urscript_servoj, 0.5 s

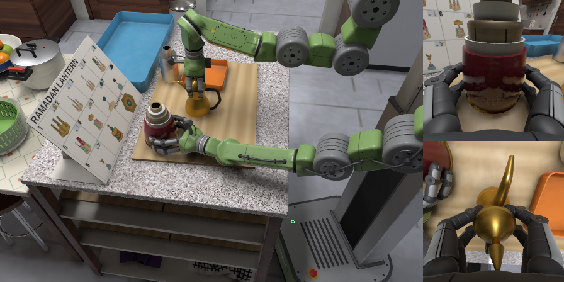R joints 18 4 79 25 129 136 -146, 545 -347 104, 0 0 -100, -23 -97 0, 33, tips 19 -24 145, 18 26 146, -18 27 146, -18 -25 145. L joints -32 20 20 37 122 -12 -28, 682 -221 53, 75 -65 -14, -65 -76 0, 100, tips 18 58 148, 18 -58 147, -18 -59 147, -18 59 147. Torso joints 731. Base. Camera 652 572 879, -11 -65 -75, -98 19 -2
servoj([0.3103, 0.0651, 1.3730, 0.4296, 2.2501, 2.3719, -2.5423]) # right
rq_move(188) # right
set_thumb([0.019, -0.024, 0.145]) # right
set_index([0.018, 0.026, 0.146]) # right
set_middle([-0.018, 0.027, 0.146]) # right
set_ring([-0.018, -0.025, 0.145]) # right
servoj([-0.5559, 0.3561, 0.3427, 0.6462, 2.1255, -0.2040, -0.4811]) # left
rq_move(53) # left
set_thumb([0.018, 0.058, 0.148]) # left
set_index([0.018, -0.058, 0.147]) # left
set_middle([-0.018, -0.059, 0.147]) # left
set_ring([-0.018, 0.059, 0.147]) # left
set_torso([0.731])
set_base([0.000, 0.000, 0.0000])

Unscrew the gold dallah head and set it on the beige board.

servoj([0.3100, 0.0610, 1.3636, 0.4375, 2.2567, 2.3616, -2.5358]) # right
rq_move(210) # right
set_thumb([0.019, -0.025, 0.145]) # right
set_ring([-0.018, -0.026, 0.146]) # right
servoj([-0.5565, 0.3578, 0.3454, 0.6405, 2.1219, -0.2032, -0.4782]) # left
rq_move(83) # left
set_thumb([0.018, 0.026, 0.147]) # left
set_index([0.019, -0.005, 0.139]) # left
set_middle([-0.017, -0.005, 0.139]) # left
set_ring([-0.017, 0.000, 0.137]) # left
